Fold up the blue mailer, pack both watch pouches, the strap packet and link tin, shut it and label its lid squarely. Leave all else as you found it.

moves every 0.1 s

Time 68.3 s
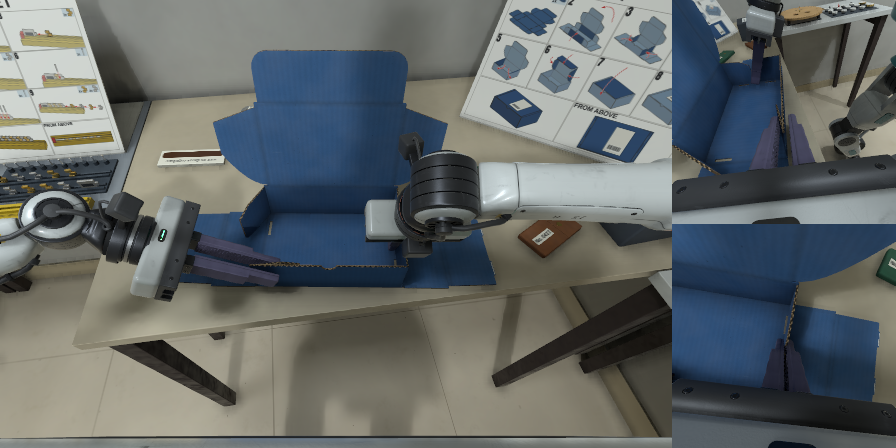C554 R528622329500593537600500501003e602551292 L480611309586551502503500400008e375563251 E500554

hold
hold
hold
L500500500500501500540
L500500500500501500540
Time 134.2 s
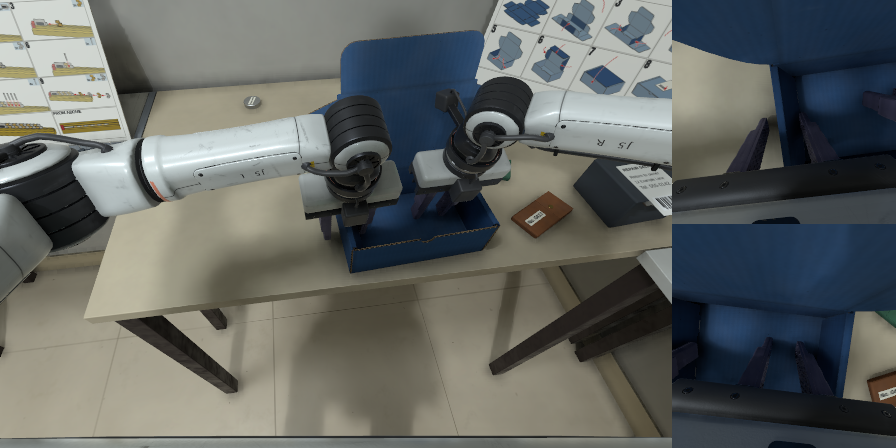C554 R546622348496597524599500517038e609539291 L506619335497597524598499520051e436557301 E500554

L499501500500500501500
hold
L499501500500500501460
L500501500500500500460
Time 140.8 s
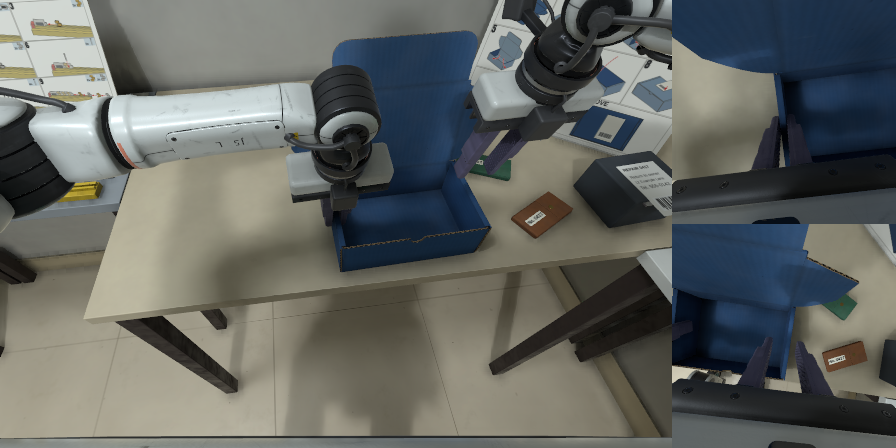C554 R556591344496597524599500517038e618527282 L501613336496597524598500517012e430547302 E500554

L477501511500503500500
L477501511500503500500
L477501511500503500500
L476500511500503501500
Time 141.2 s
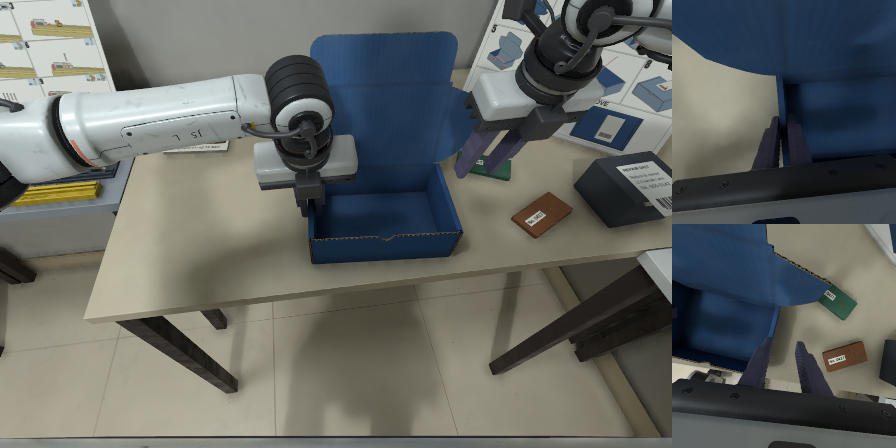C554 R556591344496597524598500517038e619527282 L491613341498597524599499512012e421547300 E500554

L476500511500503501500
L477500511500503500500
L477500510500503500500
L477500510500504500500
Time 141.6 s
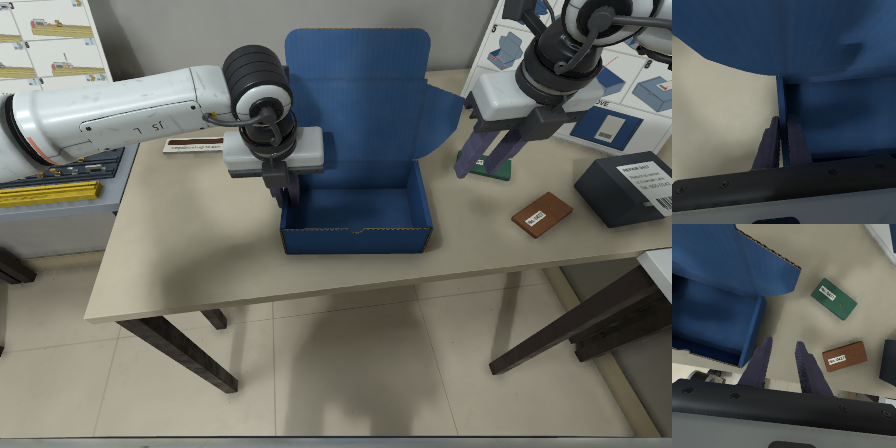C554 R557591344496597524599500517038e619527282 L480613346499597524600499507012e413546298 E500554

L479500510500503500500
L487501507
L496501502500500501514
L500500500
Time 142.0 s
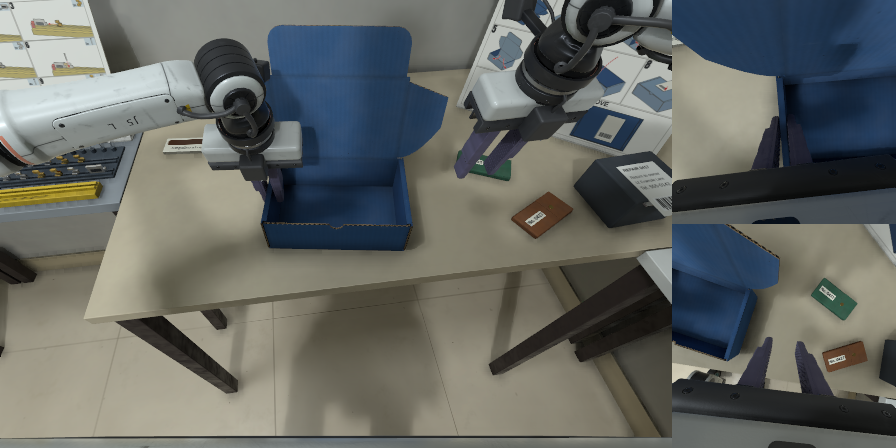C554 R557591344496597524599500517038e619527282 L475613349499597524600500504012e409546296 E500554

hold
L500500500501500500500
hold
hold
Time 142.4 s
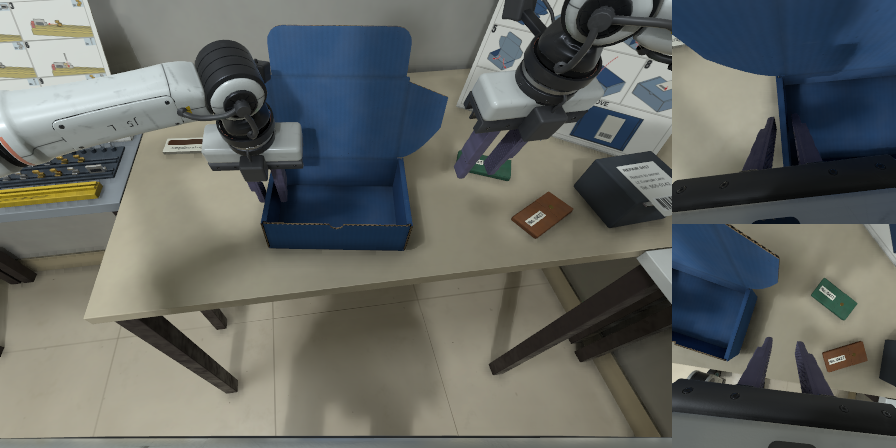C554 R557591344496597524599500517038e619527282 L475613349499597525600500504026e409546296 E500554

L500498500
L500487500
L500474500
L500469500
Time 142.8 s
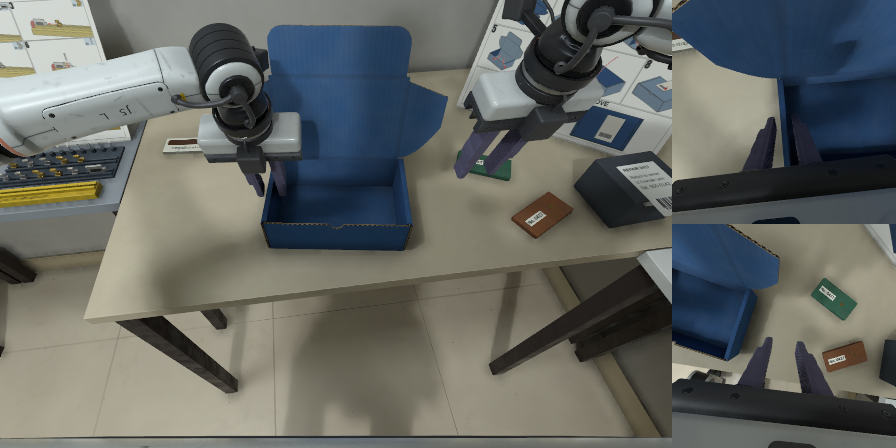C554 R557591344496597524599500517038e619527282 L475607349499597525600500504026e409543296 E500554

L500469500
L500469500
L500471500
L500483500
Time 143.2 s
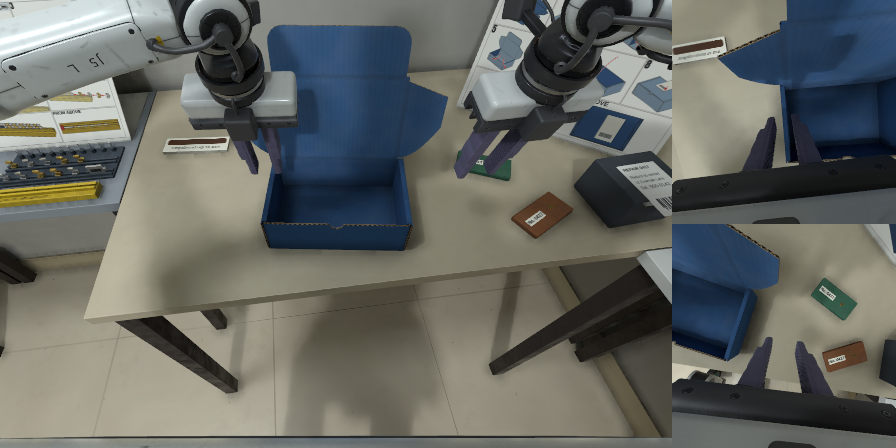C554 R557591344496597524599500517038e619527282 L474593349499597525600500504026e409537297 E500554

L500495500
hold
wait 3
L500500499
hold
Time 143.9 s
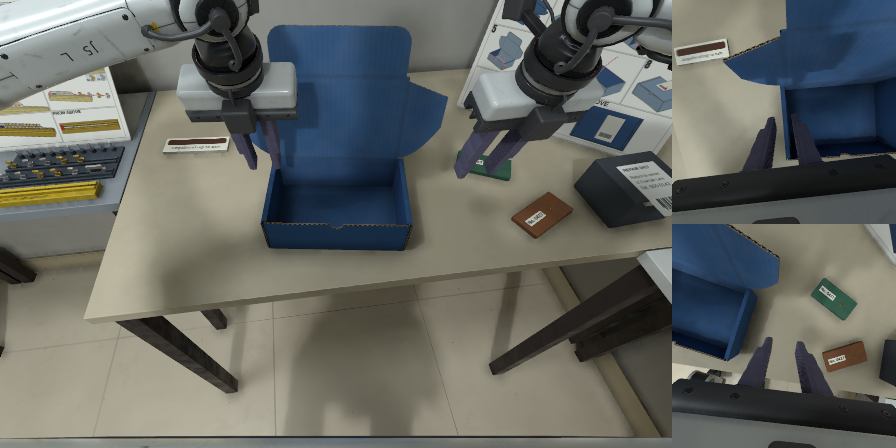C554 R557591344496597524599500517038e619527282 L474592348499597525600500504026e409536297 E500554

hold
hold
R510504501500507500511e505498495 L490498491499500500500
R521508501501515500517 L479497483498500500500
R524508501502518499500 L475496481498500500500
